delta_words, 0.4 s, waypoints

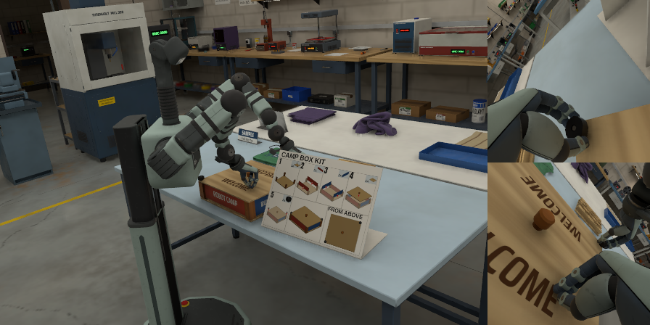R -45 708 1663, 1 100 0, 86 -1 51, 0, tips 9 35 101, 19 39 104, 4 42 104, -9 35 51. L 170 706 1735, 0 100 0, -95 0 32, 20, tips 13 -22 104, 20 -55 105, 4 -53 105, -9 -35 49. Base. Camera 1613, -3 34 94, 99 10 0

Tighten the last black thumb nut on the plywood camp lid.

R left 1 down 2 tipaway 0 open 1t499502499i500501500m500501500r500500500 L right 1 down 1 near 2 cw 42 close 15t503476491i498515495m500510495r500499499 B500500500
